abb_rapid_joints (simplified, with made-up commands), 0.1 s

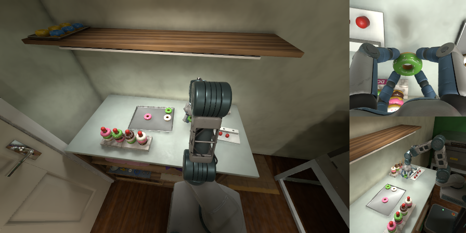R joints -40 36 12 116 2 44 -44, 558 130 91, 13 -1 -99, 67 73 8, 49, tips 0 -34 157, 35 0 156, 0 34 157, -35 0 156. Torso joints 588. Base. Camera 17 174 707, 66 9 -75, 14 -99 0
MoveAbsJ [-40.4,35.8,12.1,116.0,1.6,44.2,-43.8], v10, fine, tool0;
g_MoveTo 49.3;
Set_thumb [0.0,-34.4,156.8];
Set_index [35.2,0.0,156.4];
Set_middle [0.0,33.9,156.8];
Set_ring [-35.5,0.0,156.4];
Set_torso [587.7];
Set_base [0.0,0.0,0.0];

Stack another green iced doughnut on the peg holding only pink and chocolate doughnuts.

MoveAbsJ [-35.0,34.8,14.2,109.5,1.7,48.5,-47.9], v300, fine, tool0;
g_MoveTo 34.5;
Set_thumb [0.0,-30.7,155.8];
Set_index [27.6,0.0,154.7];
Set_middle [0.0,25.9,154.3];
Set_ring [-28.0,0.0,154.7];
